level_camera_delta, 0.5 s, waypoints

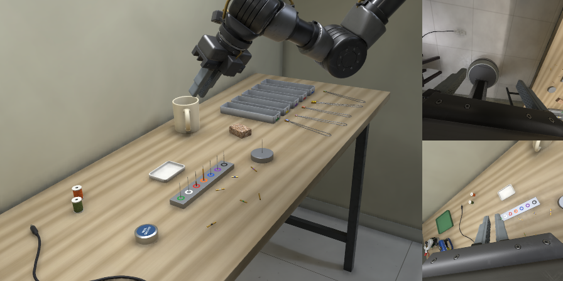R -42 308 896, -55 81 18, 70 33 64, 12. L 419 195 571, 0 100 0, -78 0 63, 110. Camera 562, -2 43 90, 100 5 0

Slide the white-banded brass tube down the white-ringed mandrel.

R520577501432586500500 L500500500
